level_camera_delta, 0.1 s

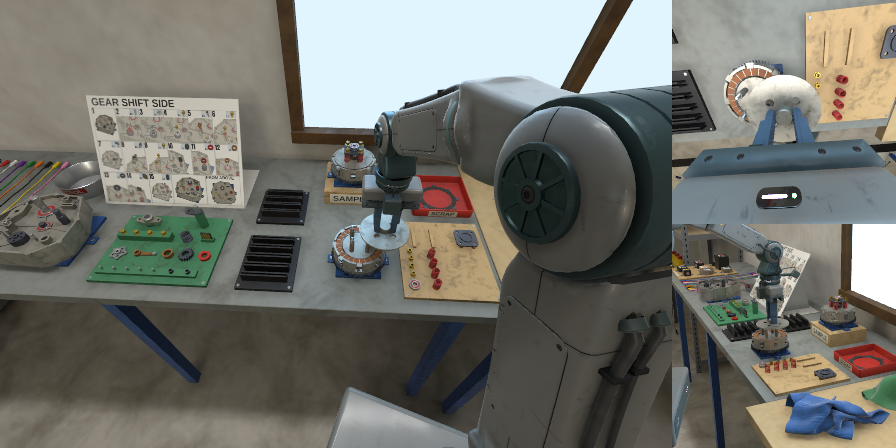R 108 479 451, 1 100 0, 100 -1 -6, 25. Base. Head 21 46. Camera 617, 0 72 69, 100 0 0

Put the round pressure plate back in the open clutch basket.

R459501508500500500476 E499500
